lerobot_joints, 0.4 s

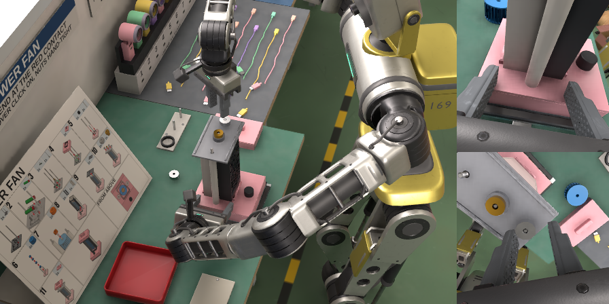R joints 104 23 -92 103 -77 90 44, 397 -42 281, 1 0 -100, 58 -82 0, 34. L joints 73 29 -119 62 -8 65 -124, 426 66 60, -35 -84 -41, -93 38 0, 73. Torso joints 462. Base. Camera 413 1163 1459, -2 -67 -74, -100 7 -4
{"right_j1.pos": 103.9, "right_j2.pos": 23.2, "right_j3.pos": -92.3, "right_j4.pos": 102.7, "right_j5.pos": -77.3, "right_j6.pos": 90.2, "right_j7.pos": 44.0, "right_grip.pos": 31, "left_j1.pos": 73.0, "left_j2.pos": 29.2, "left_j3.pos": -118.8, "left_j4.pos": 61.5, "left_j5.pos": -8.3, "left_j6.pos": 65.5, "left_j7.pos": -124.1, "left_grip.pos": 66, "t1.pos": 462.5, "forward.pos": 0.0, "left.pos": 0.0, "turn_left.pos": 0.0}

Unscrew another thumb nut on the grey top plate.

{"right_j1.pos": 101.4, "right_j2.pos": 22.8, "right_j3.pos": -94.7, "right_j4.pos": 105.7, "right_j5.pos": -79.8, "right_j6.pos": 87.0, "right_j7.pos": 54.3, "right_grip.pos": 31, "left_j1.pos": 73.0, "left_j2.pos": 29.1, "left_j3.pos": -119.0, "left_j4.pos": 61.5, "left_j5.pos": -8.6, "left_j6.pos": 65.1, "left_j7.pos": -124.1, "left_grip.pos": 66, "t1.pos": 462.2, "forward.pos": 0.0, "left.pos": 0.0, "turn_left.pos": 0.0}
